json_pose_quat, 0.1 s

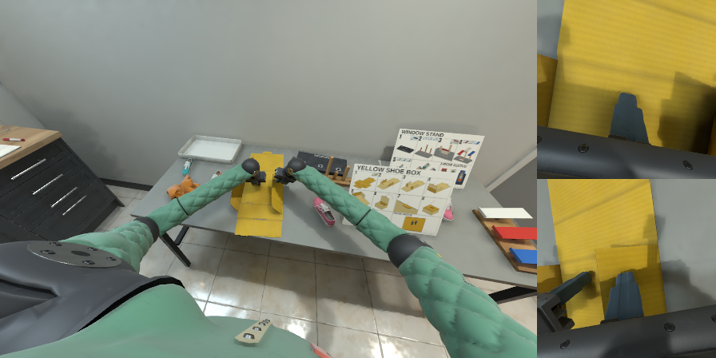R 819 235 858, 26 48 -84, 35 -86 -38, 0. L 793 346 818, 39 1 -92, 25 -96 10, 0. Base. Head 21 45. Camera 138 34 1577, 66 25 -71, 36 -93 0
{"right": {"position": [0.819, 0.235, 0.858], "rotation": [0.227, -0.948, -0.142, -0.172], "gripper": 0.000}, "left": {"position": [0.793, 0.346, 0.818], "rotation": [0.024, 0.971, 0.135, 0.197], "gripper": 0.000}, "base": [0.000, 0.000, 0.000], "head": [0.365, 0.777]}

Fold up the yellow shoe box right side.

{"right": {"position": [0.815, 0.235, 0.858], "rotation": [0.228, -0.948, -0.142, -0.172]}, "left": {"position": [0.793, 0.344, 0.813], "rotation": [0.026, 0.971, 0.134, 0.196]}, "head": [0.364, 0.776]}
